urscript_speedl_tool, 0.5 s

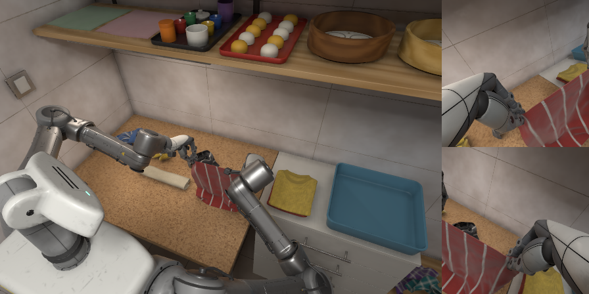R 50 775 651, -20 96 22, 30 -15 94, 0, tips 18 45 135, 28 54 136, 8 53 136, -11 46 60. L -151 775 741, 28 96 0, -51 15 -85, 0, tips 17 -41 134, 26 -51 135, 8 -51 135, -11 -47 60. Base. Camera 1806, -4 69 72, 100 5 0

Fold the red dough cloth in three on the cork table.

speedl(in_tool([0.026, -0.075, -0.059, -0.10, -0.01, -0.04]), a=5) # right
rq_move(255) # right
set_thumb([0.000, 0.000, 0.000]) # right
set_index([0.000, 0.000, 0.000]) # right
set_middle([0.000, 0.000, 0.000]) # right
set_ring([0.000, 0.000, 0.000]) # right
speedl(in_tool([0.025, 0.073, -0.060, 0.09, 0.00, 0.01]), a=5) # left
rq_move(255) # left
set_thumb([0.000, 0.000, 0.000]) # left
set_index([0.000, 0.000, 0.000]) # left
set_middle([0.000, 0.000, 0.000]) # left
set_ring([0.000, 0.000, 0.000]) # left
set_base([0.000, 0.000, 0.000])
